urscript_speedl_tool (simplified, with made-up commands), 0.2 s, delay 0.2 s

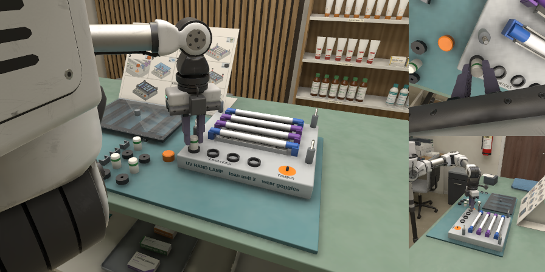R -23 311 560, 0 100 0, 95 0 31, 19. Base. Camera 394, 0 48 88, 100 -1 0

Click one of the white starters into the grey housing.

speedl(in_tool([-0.001, 0.000, 0.004, 0.00, 0.00, 0.00]), a=5)
rq_move(255)
set_base([0.000, 0.000, 0.00])
